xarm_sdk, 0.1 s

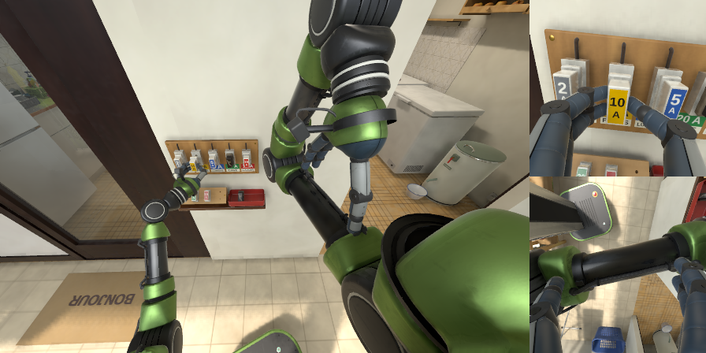R 258 -223 1312, 2 1 -100, 98 -19 1, 126, tips 0 -75 146, 12 74 147, -12 74 147. L 738 -5 1080, 94 -35 0, -35 -94 0, 15, tips 0 16 144, 12 -16 146, -12 -16 146. Base. Camera 111 -35 1530, 68 -31 -67, -41 -91 0
right.set_servo_cartesian([258.0, -223.4, 1311.7, 179.2, -0.9, 79.1])
right.set_gripper_position(850)
right.move_thumb(0.0, -74.9, 145.6)
right.move_index(11.5, 73.6, 146.7)
right.move_middle(-11.5, 73.6, 146.7)
left.set_servo_cartesian([738.4, -5.3, 1080.4, 71.4, -89.9, 88.3])
left.set_gripper_position(104)
left.move_thumb(0.0, 16.3, 144.3)
left.move_index(11.5, -16.3, 146.2)
left.move_middle(-11.5, -16.3, 146.3)
base.move(0.0, 0.0, 0.0)

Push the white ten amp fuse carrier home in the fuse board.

right.set_servo_cartesian([257.9, -223.6, 1311.8, 179.2, -0.9, 79.1])
left.set_servo_cartesian([747.9, -9.5, 1079.6, 84.9, -89.9, 74.8])
left.set_gripper_position(5)
left.move_thumb(0.0, -9.2, 131.3)
left.move_index(11.5, 6.5, 135.8)
left.move_middle(-11.5, 7.2, 135.8)
